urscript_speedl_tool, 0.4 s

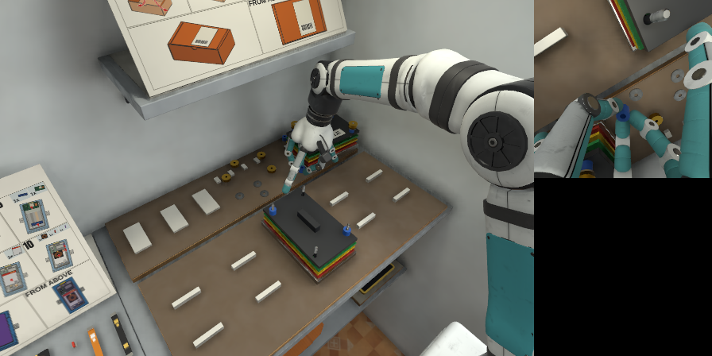R 87 569 613, -18 98 -1, -68 -11 72, 11, tips 0 -14 147, 99 -32 140, 8 11 146, -8 10 147, -101 -33 140. Base. Camera 648, -1 70 71, 100 1 0

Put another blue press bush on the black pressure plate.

speedl(in_tool([0.136, -0.134, -0.125, -0.04, 0.06, 0.09]), a=5)
rq_move(255)
set_thumb([0.000, 0.000, 0.000])
set_index([-0.010, 0.003, 0.006])
set_middle([0.000, 0.000, 0.000])
set_ring([0.000, 0.000, 0.000])
set_little([0.000, 0.000, 0.000])
set_base([0.000, 0.000, 0.000])
